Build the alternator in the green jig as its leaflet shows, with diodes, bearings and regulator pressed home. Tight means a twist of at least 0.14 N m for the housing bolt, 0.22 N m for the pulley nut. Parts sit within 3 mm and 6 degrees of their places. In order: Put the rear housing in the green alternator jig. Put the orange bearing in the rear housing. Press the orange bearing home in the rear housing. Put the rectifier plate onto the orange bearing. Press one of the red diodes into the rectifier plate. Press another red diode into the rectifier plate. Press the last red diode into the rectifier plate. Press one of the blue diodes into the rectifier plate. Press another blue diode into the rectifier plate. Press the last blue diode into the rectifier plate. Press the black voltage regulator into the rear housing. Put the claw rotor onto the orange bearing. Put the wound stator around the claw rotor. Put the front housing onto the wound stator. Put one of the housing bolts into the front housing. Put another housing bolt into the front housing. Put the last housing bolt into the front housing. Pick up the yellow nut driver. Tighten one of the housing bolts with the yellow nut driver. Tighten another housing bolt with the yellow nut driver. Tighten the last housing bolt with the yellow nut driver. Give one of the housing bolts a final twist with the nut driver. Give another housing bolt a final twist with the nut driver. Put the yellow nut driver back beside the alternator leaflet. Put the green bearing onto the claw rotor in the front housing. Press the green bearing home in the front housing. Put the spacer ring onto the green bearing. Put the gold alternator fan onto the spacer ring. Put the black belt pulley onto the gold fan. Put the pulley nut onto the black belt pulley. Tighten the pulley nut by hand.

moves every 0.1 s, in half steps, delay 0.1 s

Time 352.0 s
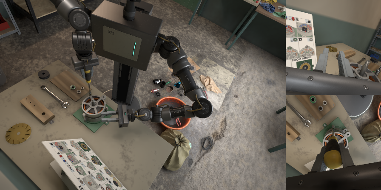C554 R461675394501600499588499548029e412574425 L484697348401500485485500599024e611672359

R497502502501490502500
hold
hold
hold
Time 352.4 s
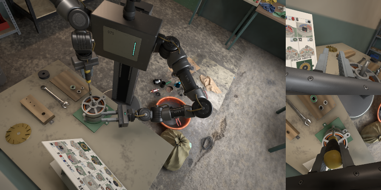C554 R461675394502600499586499552029e411574425 L484697348401500485485500599024e611672359

R498498501501494504500
R498492501501492504500
R498488501
R500488500500488500500
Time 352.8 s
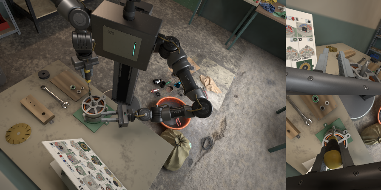C554 R461674394500600499584501554029e413573425 L484697348401500485485500599024e611672359

R500492500500448500500e502494509
R500496500500406500500e503494508
R500498500500384500500
R501498502500378500500e501498502
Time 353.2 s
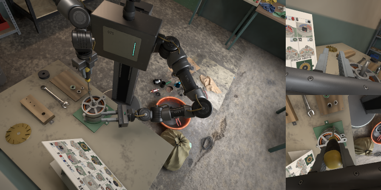C554 R461673394500600500542500591029e413573426 L484696348401500485485500599024e611672359

R500500500500376500500e504496502
R500500500500378500500
R500500500500376500500e504496502
R498500501500376500500
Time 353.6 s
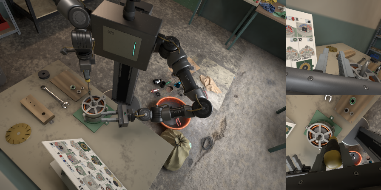C554 R461673394501600500457500590029e413572427 L484697348401500485485500599024e611672359

R498498501500376500500e505496504
R500498500500376500500
R500498500500376500500e508496504
R500500500500378500500
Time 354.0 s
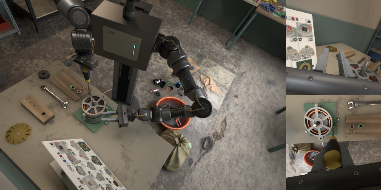C554 R461673394500600501403500524029e414571427 L484697348401500485485500599024e611672359

R500500500500376500500e509494506
R500500500500376500500
R500498500500374500500e508494504
R500498500500378500500
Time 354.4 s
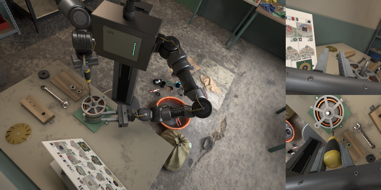C554 R461673394499600501420500439029e416571428 L484696348401500485485500599024e611672359

R500498500500376500500e506494505
R500500500500376500500
R500500500500376500500e506496505
R500500500502376499500
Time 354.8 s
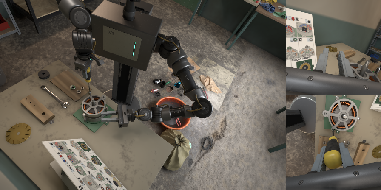C554 R461673394499600500497500400029e417570429 L484697348401500485485500599024e611672359

R500498500500376500500e506496505
R500498500500376500500
R501500502500376500500e506496505
R501500502500386500500
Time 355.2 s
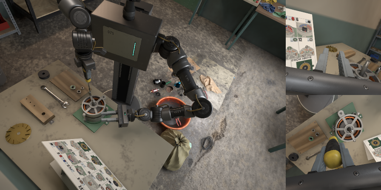C554 R461673394499600500575500434029e417569429 L484697348401500485485500599024e611672359

R500500500500426500500
R500502500
R500506500
R498506501500500500500
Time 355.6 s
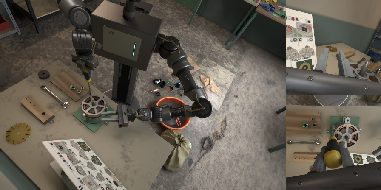C554 R461674394500600499593500462029e417569429 L484697348401500485485500599024e611672359

R498506501
R500506500
R500506500
hold
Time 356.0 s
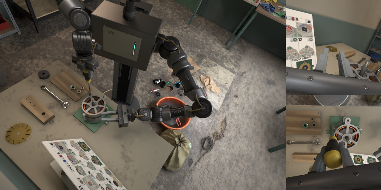C554 R461675394500600499593500462029e417570428 L484696348401500485485500599024e611672359

hold
R500504500500532500500
R500504500500564500500e505500496
R500504500500578500500
R500504500500580500500
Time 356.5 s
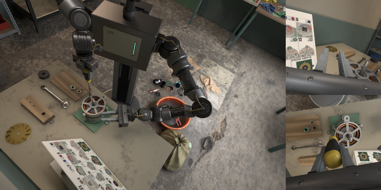C554 R461675394499600500578500438029e418570428 L484696348401500485485500599024e611672359

R498504501500582500500e500502497
R497504500500576500500
R499504498498548501500
R499504498498520501500
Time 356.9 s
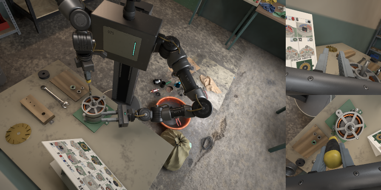C554 R461675394499600500534501406029e417570427 L484696348401500485485500599024e611672359

hold
hold
R499504498498520501500
R499504498498540501500
